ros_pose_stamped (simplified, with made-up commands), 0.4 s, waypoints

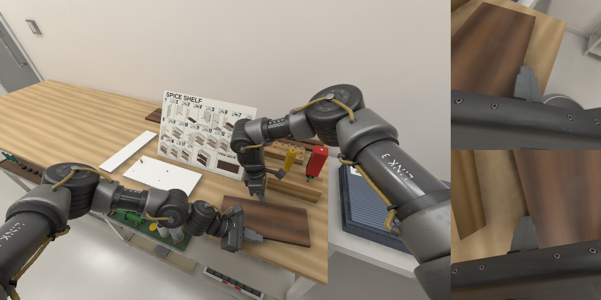R 519 -187 20, -21 -25 -95, -94 33 11, 0. L 378 -137 19, -14 -84 -53, -98 20 -6, 0. Base. Head -6 42. Camera 134 -8 625, 74 -8 -67, -10 -99 0
right_pose: {position: {x: 0.5191, y: -0.1868, z: 0.0199}, orientation: {x: 0.576, y: -0.801, z: 0.043, w: 0.159}}
right_gripper: {position: 0.0000}
left_pose: {position: {x: 0.3780, y: -0.1371, z: 0.0189}, orientation: {x: 0.541, y: -0.687, z: 0.326, w: 0.359}}
left_gripper: {position: 0.0000}
base: {forward: 0.0000, left: 0.0000, turn_left: 0.000}
head: {pan: -0.102, tilt: 0.732}

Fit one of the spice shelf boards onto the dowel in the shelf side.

right_pose: {position: {x: 0.5209, y: -0.1803, z: 0.0597}, orientation: {x: 0.547, y: -0.831, z: -0.013, w: 0.103}}
right_gripper: {position: 0.0005}
left_pose: {position: {x: 0.3966, y: -0.1224, z: 0.0613}, orientation: {x: 0.527, y: -0.740, z: 0.283, w: 0.307}}
left_gripper: {position: 0.0003}
